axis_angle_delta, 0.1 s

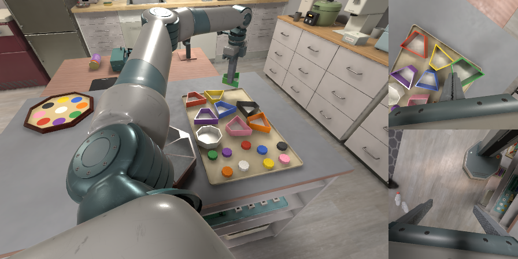R 438 -395 294, 0 0 -100, 0 100 0, 128. L 606 675 111, 0 0 -100, 89 45 0, 2. Base. Head 62 44. Camera 93 72 535, 33 63 -70, 88 -47 0

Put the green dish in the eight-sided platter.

right position: -0.1 0.1 0.0; rotation: -0.02 -1.00 -0.01 0.1
left position: -7.3 2.1 0.4; rotation: -0.04 0.05 -1.00 1.0; gripper: 0.3
